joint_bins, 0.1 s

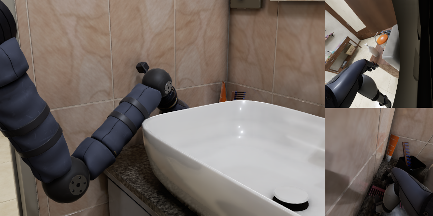R joints 16 13 29 103 16 -80 27, 554 -440 38, 32 34 -88, 72 -70 -1, 29, tips 16 16 107, 16 77 108, 6 44 74, -10 40 66, -21 39 59. L joints 107 -2 -87 69 -110 86 -109, 601 -105 309, 0 0 -100, -100 0 0, 96, tips 15 12 123, 21 -106 124, 4 -106 125, -13 -107 122, -28 -104 102. Torso joints 606. Camera -472 -658 402, 94 22 -28, 22 -98 -1

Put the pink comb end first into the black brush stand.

128 129 128 128 128 128 129 78 128 128 128 128 128 128 128 128 128 128 128 128 128 128 128 128 128 128 128 128 128 128 255 128 128 128 128 128 128 128 128 128 128 128 128 128 128 128 128
